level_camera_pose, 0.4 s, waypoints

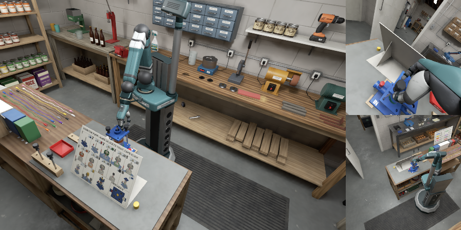R -217 768 844, 15 99 -5, -42 2 -91, 25, tips 15 19 124, 15 75 126, 6 44 70. Base. Camera 1008, 6 61 79, 100 -9 0
R446692461515599495458502409025t500500500i500500500m500500500 B500500500

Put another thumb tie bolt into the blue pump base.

R446686461515599495458502409025i500501500m500500504
